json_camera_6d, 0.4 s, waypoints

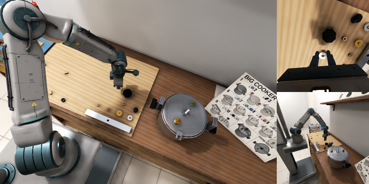R -113 -41 877, -11 45 89, 1 89 -45, 25. Base. Camera 1626, 11 -45 -88
{"arm": {"position": [-0.113, -0.041, 0.877], "rotation": [0.993, 0.044, 0.105, 0.009, 0.892, -0.453], "gripper": 0.025}, "base": [0.000, 0.000, 0.000]}

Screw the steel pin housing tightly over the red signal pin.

{"arm": {"position": [-0.092, -0.072, 0.806], "rotation": [0.992, 0.031, 0.119, 0.027, 0.889, -0.456], "gripper": 0.000}, "base": [0.000, 0.000, 0.000]}
